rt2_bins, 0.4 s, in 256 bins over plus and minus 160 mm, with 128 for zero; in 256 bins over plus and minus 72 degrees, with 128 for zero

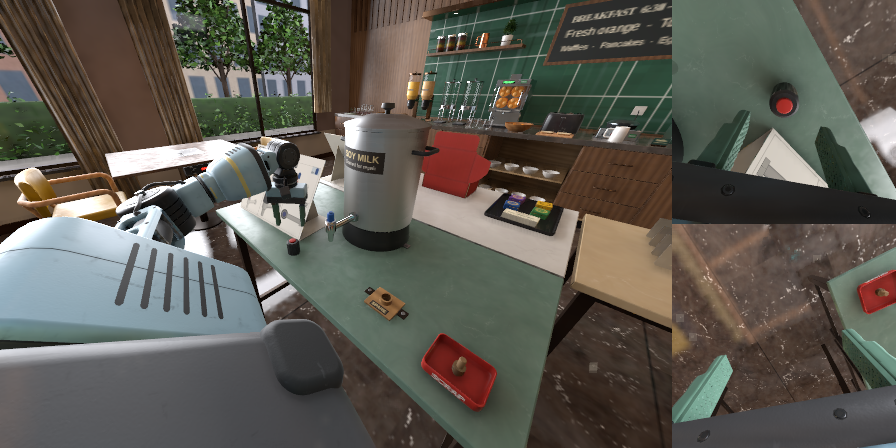R 448 -112 355, 0 0 -100, 0 100 0, 110. L 366 675 121, 0 1 -100, -83 55 0, 66. Camera 184 78 475, 43 74 -51, 86 -50 0

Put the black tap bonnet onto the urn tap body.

0 128 128 128 128 128 128 0 128 129 104 128 128 154 102
